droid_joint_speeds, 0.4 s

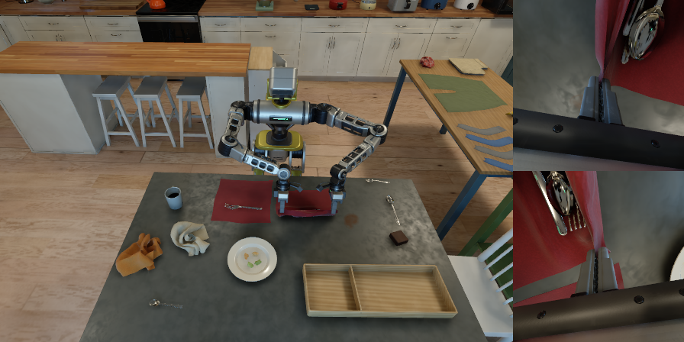R joints 90 7 -108 88 -108 70 -4, 478 25 55, 31 1 -95, 95 1 31, 2. L joints 90 60 -107 109 69 -63 -34, 473 276 62, 31 1 -95, -95 -1 -31, 3. Torso joints 354. Base. Camera 1450 -19 1210, -73 -6 -68, -7 100 -1

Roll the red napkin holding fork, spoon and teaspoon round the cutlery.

[0.03, 0.03, -0.10, 0.32, -0.34, 0.02, 0.41, 0.97, -0.07, 0.18, -0.03, 0.31, -0.43, 0.11, 0.29, 0.97, 0.000, 0.000, 0.000, 0.000]
